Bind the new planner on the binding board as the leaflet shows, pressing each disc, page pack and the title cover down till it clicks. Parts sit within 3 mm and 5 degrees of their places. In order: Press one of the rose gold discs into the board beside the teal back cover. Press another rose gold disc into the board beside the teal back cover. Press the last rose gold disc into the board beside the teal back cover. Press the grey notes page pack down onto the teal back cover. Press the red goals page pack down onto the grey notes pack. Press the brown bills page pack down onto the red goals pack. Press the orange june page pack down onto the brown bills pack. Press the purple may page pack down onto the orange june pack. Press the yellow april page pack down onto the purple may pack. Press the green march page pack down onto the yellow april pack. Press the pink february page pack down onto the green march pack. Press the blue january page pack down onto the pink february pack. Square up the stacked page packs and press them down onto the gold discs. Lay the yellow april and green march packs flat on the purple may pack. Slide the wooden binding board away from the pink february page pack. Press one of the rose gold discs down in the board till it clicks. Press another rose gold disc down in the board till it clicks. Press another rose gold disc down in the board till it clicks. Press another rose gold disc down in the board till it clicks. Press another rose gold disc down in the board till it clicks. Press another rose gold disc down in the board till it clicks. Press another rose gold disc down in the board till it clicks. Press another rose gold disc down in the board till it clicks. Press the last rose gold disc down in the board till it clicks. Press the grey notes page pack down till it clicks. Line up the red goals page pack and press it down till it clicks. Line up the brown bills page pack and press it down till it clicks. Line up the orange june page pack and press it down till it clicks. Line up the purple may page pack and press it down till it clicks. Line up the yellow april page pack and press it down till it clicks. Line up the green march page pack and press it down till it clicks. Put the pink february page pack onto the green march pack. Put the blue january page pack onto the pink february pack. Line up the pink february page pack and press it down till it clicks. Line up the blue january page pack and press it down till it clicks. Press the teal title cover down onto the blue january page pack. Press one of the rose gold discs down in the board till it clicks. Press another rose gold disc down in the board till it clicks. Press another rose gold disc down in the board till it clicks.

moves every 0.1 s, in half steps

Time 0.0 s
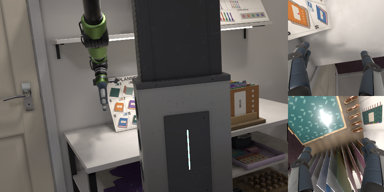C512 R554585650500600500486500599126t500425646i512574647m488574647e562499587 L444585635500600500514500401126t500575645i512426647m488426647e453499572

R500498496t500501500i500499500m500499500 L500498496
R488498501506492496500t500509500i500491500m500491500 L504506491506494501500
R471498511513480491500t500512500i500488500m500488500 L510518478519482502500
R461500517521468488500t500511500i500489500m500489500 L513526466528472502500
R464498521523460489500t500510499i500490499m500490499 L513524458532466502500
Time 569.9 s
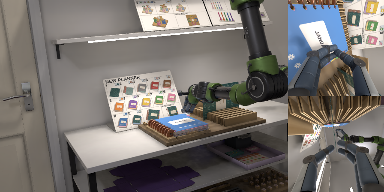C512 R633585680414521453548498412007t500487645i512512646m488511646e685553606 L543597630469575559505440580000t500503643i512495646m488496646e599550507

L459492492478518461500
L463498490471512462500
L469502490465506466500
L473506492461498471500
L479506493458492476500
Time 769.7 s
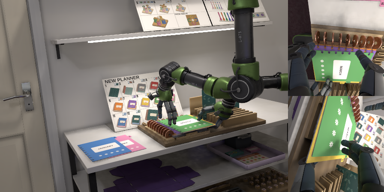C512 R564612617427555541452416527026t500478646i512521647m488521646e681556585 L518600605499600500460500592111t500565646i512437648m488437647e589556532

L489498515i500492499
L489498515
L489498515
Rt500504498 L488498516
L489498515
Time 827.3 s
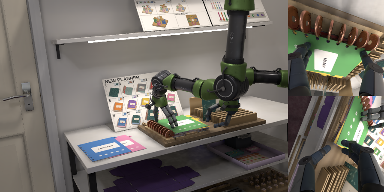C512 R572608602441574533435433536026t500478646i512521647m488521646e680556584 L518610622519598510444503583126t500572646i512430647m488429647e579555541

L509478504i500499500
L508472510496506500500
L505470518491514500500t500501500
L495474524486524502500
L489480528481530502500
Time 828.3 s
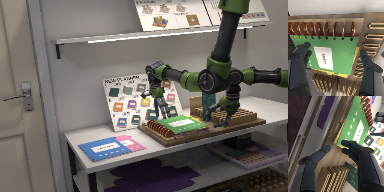C512 R572608602441574533435433536026t500478646i512521647m488521646e680556584 L515603631515597483473521594126t500572646i512429647m488429647e567552557

L498512519
L500512509
hold
hold
hold
L506512501499500502500
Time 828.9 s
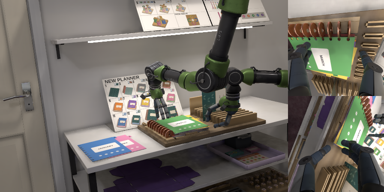C512 R572608602441574533435433536026t500478646i512521647m488521646e680556584 L514605633515597482476522595126t500572646i512429647m488429647e565550560

L510522502
L513526501
L510520498
L506510492502500501500
L506504487
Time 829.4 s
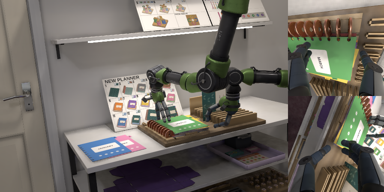C512 R572608602441574533435433536026t500478646i512521647m488521646e680556584 L516609633514597481476522594126t500572646i512429647m488429647e566551559

L503500484
L499500484
L496500485
L498498486
hold
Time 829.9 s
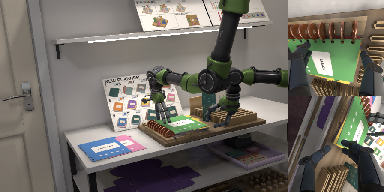C512 R572608602441574533435433536026t500478646i512521647m488521646e680556584 L515610630514597482475521595126t500573646i512429647m488429647e567551557

L501498494
Lt500499500
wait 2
L502498496
L503500495
L503500493
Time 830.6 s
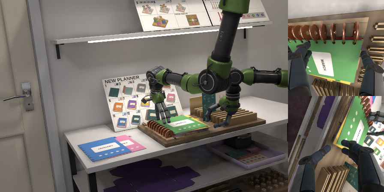C512 R572608602441574533435433536026t500478646i512521647m488521646e680556584 L515610630514597482475521595126t500573645i512429647m488429647e567552557

L503500493
Lt500498501
hold
Lt500497501
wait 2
R492502490503508503500 L503498499t500497501
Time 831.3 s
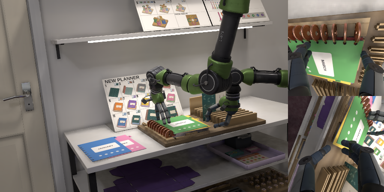C512 R572608602441574533435433536026t500478646i512521647m488521646e680556584 L515610629514597482475521595126t500573645i512429647m488429647e568552556

R482504483507514510500 L502498501
R471506476509520513500
R468506479509520515500 Lt500497501
R472504489
R479502502
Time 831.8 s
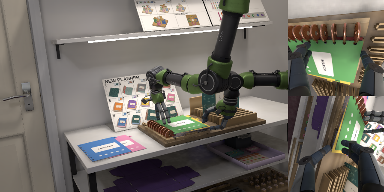C512 R567609599441568543445426540026t500478646i512521647m488521646e677556584 L515610629514597482475521595126t500572645i512429647m488429647e568552556

R489498510501502503500
R494498513
R497498512
R497500512
R498500508
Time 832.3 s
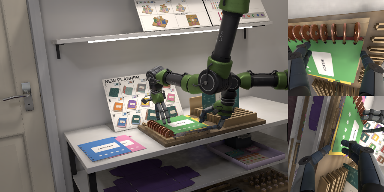C512 R565609601440567544446426540026t500478646i512521647m488521646e675555584 L515610629514597482475521595126t500572645i512429647m488429647e568552557

Lt500498501
hold
Rt500500499 Lt500498501
hold
Lt500498501
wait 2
R499498502
R498500504
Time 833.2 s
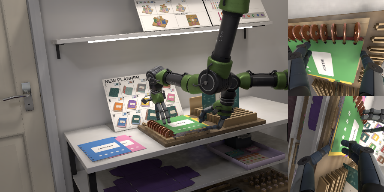C512 R564609602440567544446426540027t500477645i512521647m488521646e674555584 L515610629514597482475521595126t500572646i512429647m488429647e568552557

R498500508 Lt500499500
R498500508t500501501
hold
Lt500498501
Rt500502500
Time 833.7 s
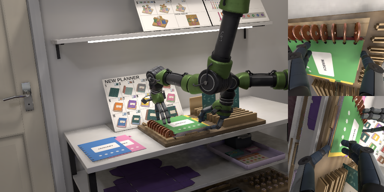C512 R564609603440567544446426540027t500477646i512521647m488521646e674555584 L515610629514597482475521595126t500573646i512429647m488429647e568552557

hold
Lt500497501
hold
Rt500503499
R500498500
R505498494 L501498503
R514498489502498501500 L499496506
R528502493502490501500 L499486506
R542504504502480501500t500501500 L500472504
R553508518500470500500t500499500 L499456502501500503500t500501500
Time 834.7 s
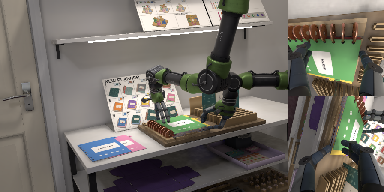C512 R567610602438567542444426537025t500479645i512521647m488521646e678556584 L515608630514597482475521595125t500571646i512429647m488429647e567551557

R555510530500466500500 L493450501505498504500t500502499
R530512545500464500500 L478460501511494509500
R501512555500468500500 L462476500519488515500
R475510559500476500500 L449490501527486519500
R467506553500486500500 L445498499528484520500
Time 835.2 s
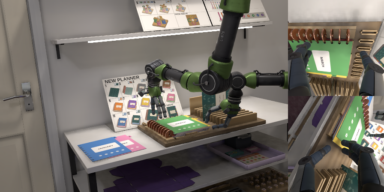C512 R572612611430567525437426523026t500478645i512521647m488521646e684556584 L509601631507599492469510595126t500572645i512429647m488429647e568552555

R468504540 L449506496523488517500
R472502527 L459512492515492511500
R479500512 L475516493507496508500
R485500504 L489516495
R492498498
